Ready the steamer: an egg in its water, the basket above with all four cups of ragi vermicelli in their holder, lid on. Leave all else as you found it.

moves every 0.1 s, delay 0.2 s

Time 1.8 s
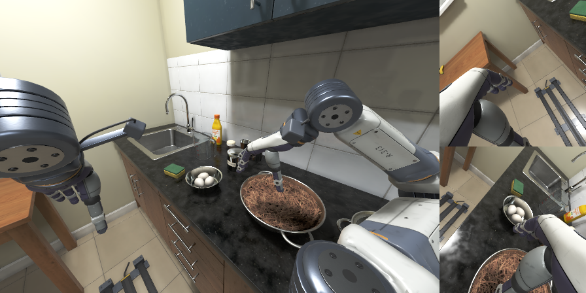C525 R527559330500600500428500569096t515488623i521606624m504606625r487607622l472604602e614555307 L438559304500600500573500431096t515512623i521394624m504394625r487393622l472396602e401510224 E454525

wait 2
Ri501500500r500489501l500498501
Ri502500500m501500500r500458494l502476507
Rm502500500r502436467l506446496
Rm502500500r503447447l507438468
Ri501500500r502475452l504460454
Rl502486464
Rr500500493l501500485
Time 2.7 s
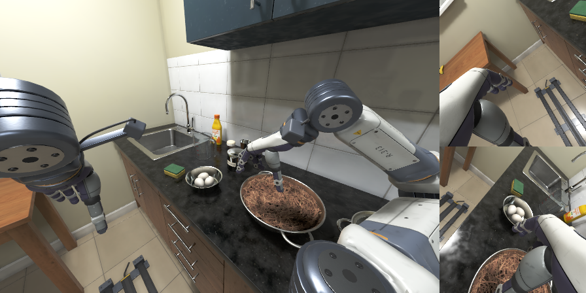C525 R527559330500600500428500569096t515488623i523606624m506606625r490540582l478542588e614555307 L438559304500600500573500431096t515512623i521394624m504394625r487393622l472396602e401510224 E454525

Rt500501500i500499500m500499500r500500497l501500493
R493504509t500512501i500485501m500488500
R481510522
R470515534t500514501i500487500m500488500
R465518540500501500500t500511500i500496500m500488500
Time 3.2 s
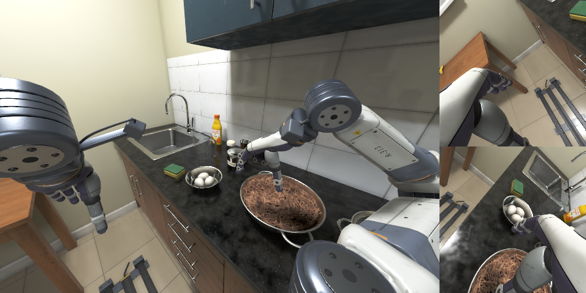C525 R525560332500600500428500569090t515494624i524597626m506600625r490540566l479539560e612554310 L438559304500600500573500431096t515512623i521394624m504394625r487393622l472396602e400510224 E454525

R463520542t500506500i500495500m500495500
R463520542t500505500m500495500
R463519543t500504500i500497500m500499500
R464519543t500512500i500495500m500495499r500500498l500501498
R463519543t500504500i500498500m500498500r501500500l500501500
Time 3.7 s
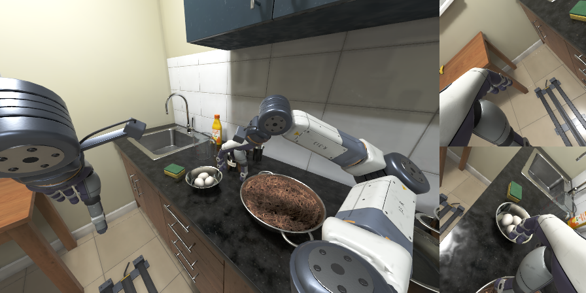C525 R507569352500600499428501569066t515507624i523586625m506588625r490540566l479539559e598556330 L438559304500600500573500431096t515512623i521394624m504394625r487393622l472396602e401510224 E454525

R463519543501501500500t500498500i500501500r500500501
R463519543i500502500
R463519543e460517524
R466517539e464513519
R471514534501501501500
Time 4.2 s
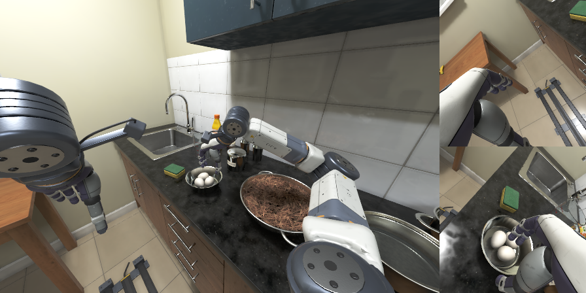C525 R488579374501600499429501570061t515509624i524585625m506586625r490540566l478540559e578566346 L438559304500600500573500431096t515512623i521394624m504394625r487393622l472396602e401510224 E454525

R481510523
hold
R499500502
hold
hold
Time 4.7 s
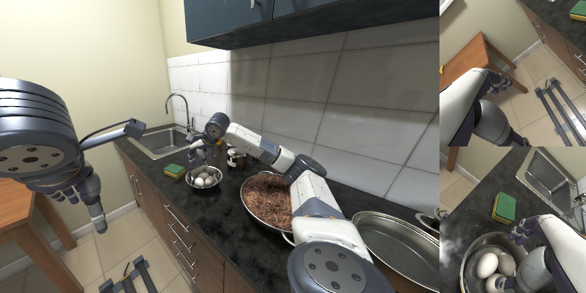C525 R478584385500600499429500571062t515508624i524585625m506586625r490540566l478540559e569569349 L438560304500600500573500431096t515512623i521394624m504394625r487393622l472396602e401510223 E454525

R501512499500495500500
R501525497501490500500
R502534498501492500500
R501536499500496500500
R500534500
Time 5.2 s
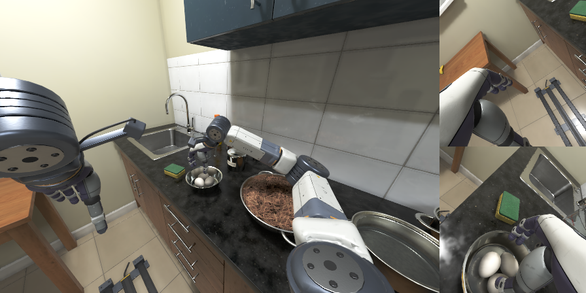C525 R478590385500600501424500565062t515508624i524585625m506586625r490540566l478540559e573570348 L438559304500600500573500431096t515512623i521394624m504394625r487393622l472396602e401510224 E454525

R500529500
R500521500
R500513500
R500506500
R500502500
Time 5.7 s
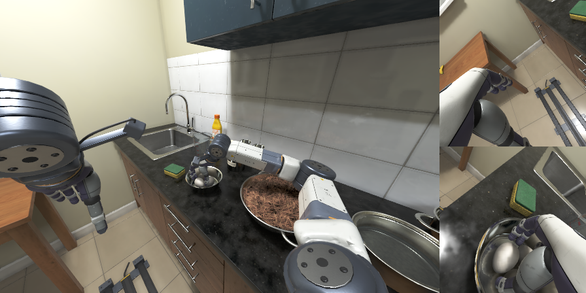C525 R479604385500600500422500563062t515508624i524585625m506586625r490540566l478540559e575572346 L438559304500600500573500431096t515512623i521394624m504394625r487393622l472396602e401510223 E454525

hold
hold
Rt500511500i500489500m500489500
Rt500505500i500498500m500498500r500500499
Rt500504500i500497500m500496500r501500500
Ri500499500m500499500
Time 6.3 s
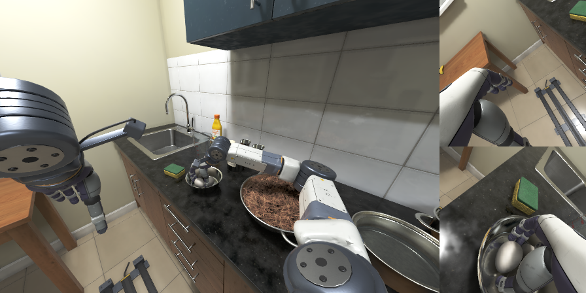C525 R478606385500600500422500563053t515513625i524580626m506581626r490540566l478540559e576572346 L438559304500600500573500431096t515512623i521394624m504394625r487393622l472396602e401510224 E454525

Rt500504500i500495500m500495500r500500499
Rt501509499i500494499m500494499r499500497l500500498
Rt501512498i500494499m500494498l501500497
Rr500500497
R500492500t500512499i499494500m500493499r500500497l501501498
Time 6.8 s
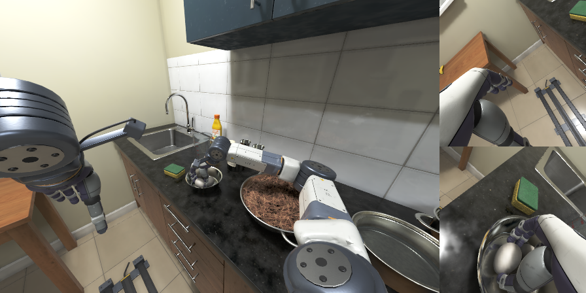C525 R478606385500600500422500563049t515515624i524577625m506579626r490540564l478540558e576572346 L438559304500600500573500431096t515512623i521394624m504394625r487393622l472396602e401510224 E454525

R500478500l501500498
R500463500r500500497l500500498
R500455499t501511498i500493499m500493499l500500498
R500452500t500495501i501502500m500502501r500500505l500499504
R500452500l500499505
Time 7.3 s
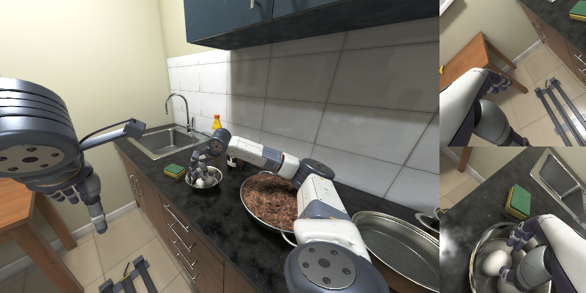C525 R479593385500600500422500563030t516527623i523571625m506571624r490540560l479540555e573570347 L438559304500600500573500431096t515512623i521394624m504394625r487393622l472396602e401510224 E454525

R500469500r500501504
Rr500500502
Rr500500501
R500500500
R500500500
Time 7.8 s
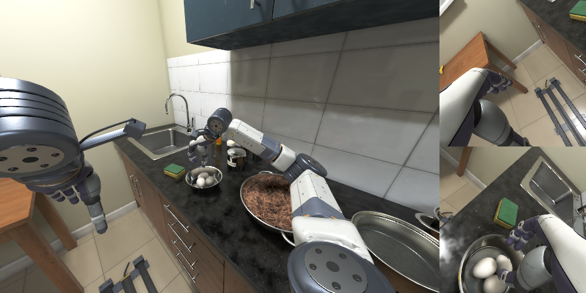C525 R479580385500600500422500563040t515520625i524574625m506574625r490540566l479539559e569568350 L438559304500600500573500431096t515512623i521394624m504394625r487393622l472396602e401510224 E454525

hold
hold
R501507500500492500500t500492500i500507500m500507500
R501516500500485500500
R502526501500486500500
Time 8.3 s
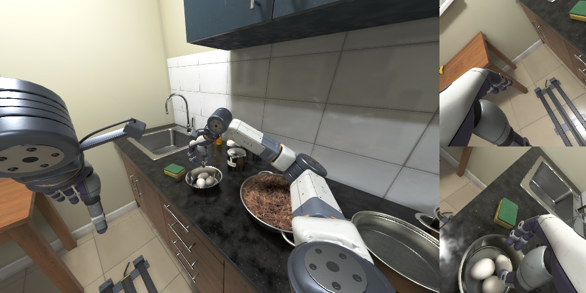C525 R479581385500600500420500560042t515519625i524575625m506576626r490540566l479539560e570568349 L438559304500600500573500431096t515512623i521394624m504394625r487393622l472396602e401510224 E454525

R501532501500491500500
R501535500
R500535500
R500533500
R500529500
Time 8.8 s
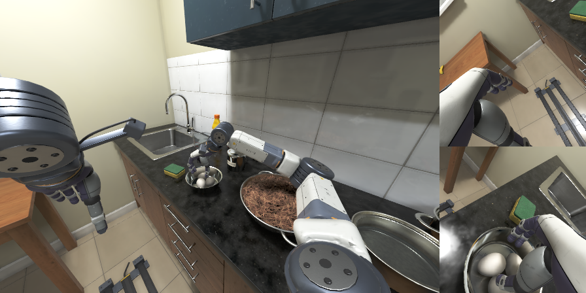C525 R479597385500600500412500548055t515512625i524581625m506581625r490540566l479539560e575571347 L438559304500600500573500431096t515512623i521394624m504394625r487393622l472396602e401510224 E454525

R500521500
R500514500
R500507500
hold
hold
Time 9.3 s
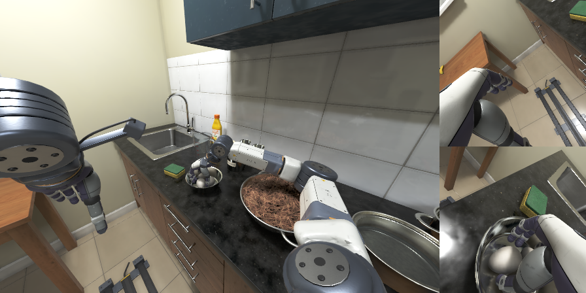C525 R479606385500600500412500548055t515512625i524581625m506581625r490540566l479539560e576572346 L438559304500600500573500431096t515512623i521394624m504394625r487393622l472396602e401510224 E454525

hold
hold
R500500498t500513500i500488500m500488500
R500500497
Rt500505500i500495501m500495500
Rt500505499i499502500m500499499r500501499l500500499
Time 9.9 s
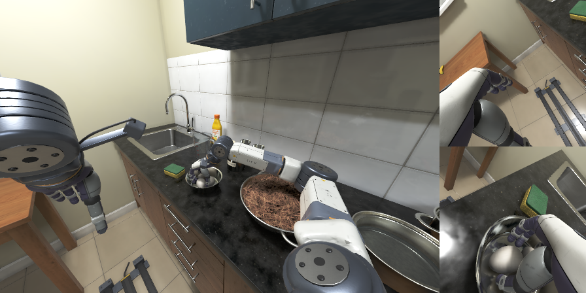C525 R479607384500600500412500548044t515517625i524576625m506576626r490540566l479539560e577572345 L438559304500600500573500431096t515512623i521394624m504394625r487393622l472396602e401510224 E454525

Rt500510498i499500499m500498498r500500497l501500497
Rt500512498i499497499m500495498
Rt500510498r500500497
Rt500511498i500494499m500492498r500500497l501500497
Rr500500497
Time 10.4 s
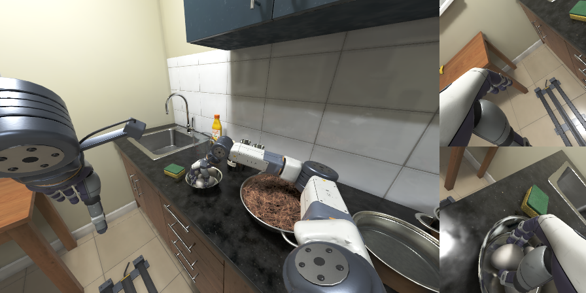C525 R479607384500600500412500548040t515520624i523575625m506576625r490540564l479539557e577572345 L438559304500600500573500431096t515512623i521394624m504394625r487393622l472396602e401510224 E454525

Rr500500497
Rr500500497l500500498
R500494499
R500484499
R500471500r499501498l500501499
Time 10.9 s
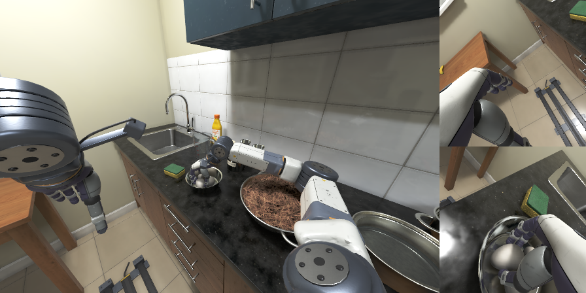C525 R479607384500600500412500548039t515521624i524574625m506576625r491540560l479539554e577572345 L438559304500600500573500431096t515512623i521394624m504394625r487393622l472396602e401510224 E454525

R500459500
R500451500500503500500
R500447500500507500500r500501499l500501499
R499447500500511500500
R500448500500513500500
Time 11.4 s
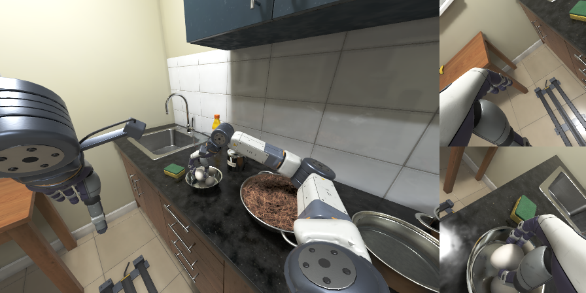C525 R479591384500600500413500549039t515520624i524574625m506576625r490540557l479540552e574570347 L438559304500600500573500431096t515512623i521394624m504394625r487393622l472396602e401510224 E454525

R500452500500513500500r500502499l500501499
R500459500500512500500
R499472500500508500500
R500486500
hold
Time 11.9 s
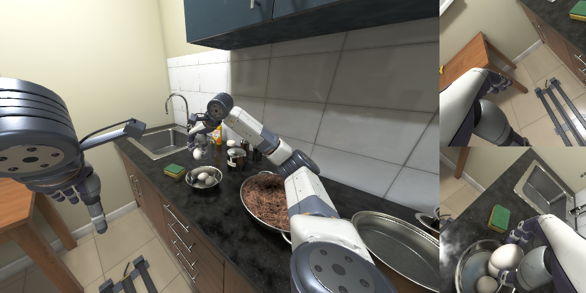C525 R479566384500600500425500566039t515520624i524574625m506576625r490542556l478542551e563565352 L438559304500600500573500431096t515512623i521394624m504394625r487393622l472396602e401510224 E454525

hold
hold
E498501
E482506
E453514
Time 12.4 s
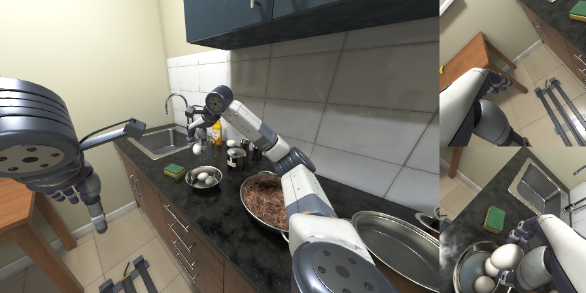C525 R479563384500600500427500568039t515520624i524574625m506576625r490543556l478542551e561564353 L438559304500600500573500431096t515512623i521394624m504394625r487393622l472396602e401510223 E454525

E419525
E393533
E384536
E393533
E419525
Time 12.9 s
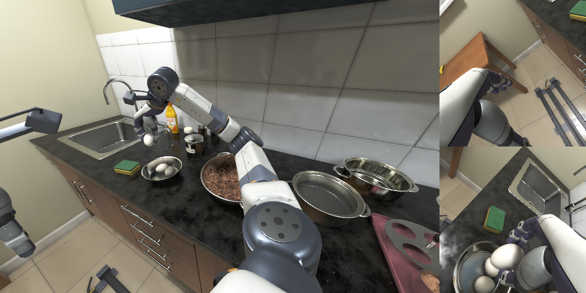C532 R417560362500600500406500533039t515520624i524574625m506576625r490543556l478542551e505561366 L412556272500600500594500466096t515512623i521394624m504394625r487393622l472396602e411507183 E430532

hold
hold
hold
hold
hold
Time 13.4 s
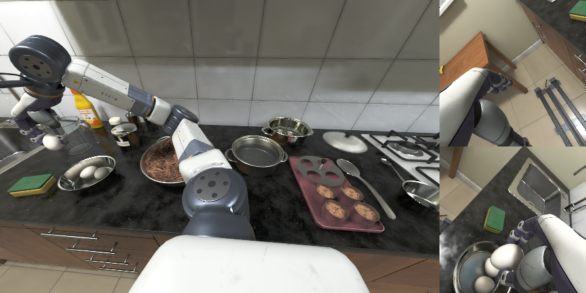C537 R384558334500600500400500506039t515520624i524574625m506576625r490543556l478542551e467559362 L404555246500600500600500494096t515512623i521394624m504394625r487393622l472396602e426506160 E414537

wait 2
B499500498
B497500491
R500500500 B492500479
B487500466
B483500454
B479499446
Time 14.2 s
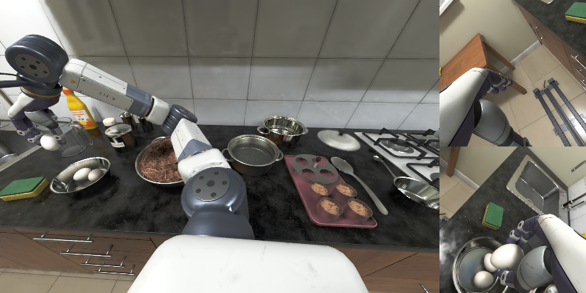C537 R383558333500600500400500505039t515520624i524574625m506576625r490543556l478542551e467559363 L404555246500600500600500494096t515512623i521394624m504394625r487393622l472396602e427506160 E414537

B476497438
B474496431
B472495426
B471493424
R501499499500500499500 B472491424
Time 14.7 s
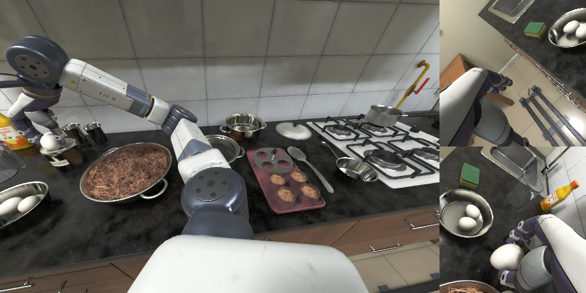C537 R383558333500600500400500505039t515520624i524574625m506576625r490543556l478542551e472559364 L404555246500600500600500494096t515512623i521394624m504394625r487393622l472396602e426505163 E414537

B474489426
B476489431
R499500500 B478490438
B482489446
B487490456
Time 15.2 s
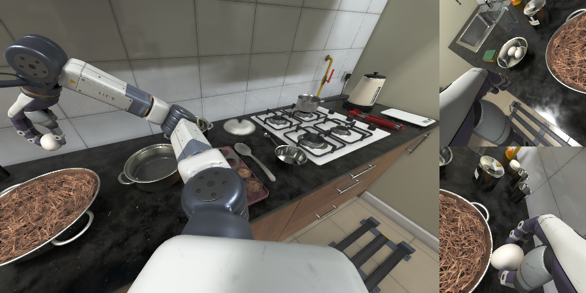C537 R383558333500600500400500505039t515520624i524574625m506576625r490543556l478542551e466559361 L404554246500600500600500494096t515512623i521394624m504394625r487393622l472396602e427505160 E414537

B490493467
B494496479
B497498491
hold
hold
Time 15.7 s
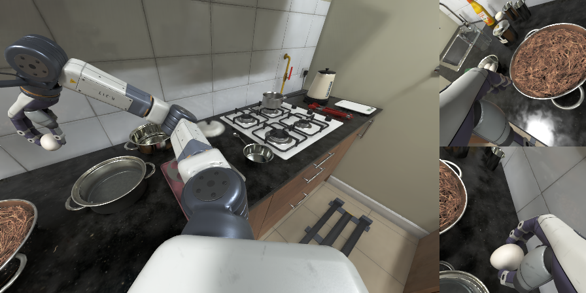C537 R383558333500600500400500505039t515520624i524574625m506576625r490543556l478542551e466559362 L403554246500600500600500494096t515512623i521394624m504394625r487393622l472396602e426505160 E414537

hold
hold
hold
hold
hold
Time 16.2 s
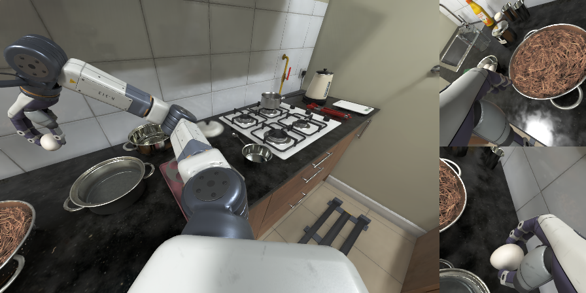C537 R383558333500600500400500505039t515520624i524574625m506576625r490543556l478542551e466559362 L404555246500600500600500494096t515512623i521394624m504394625r487393622l472396602e427506160 E414537

E501500
E513500
E537500
E569500
E601500
E627500
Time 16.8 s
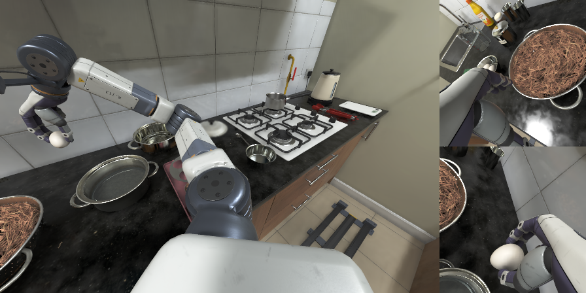C537 R393558343500600500401500514039t515520624i524574625m506576625r490543556l478542551e478559365 L405555254500600500599500485096t515512623i521394624m504394625r487393622l472396602e421506167 E419537

E645500
E652500
E650500
E636500
E612500
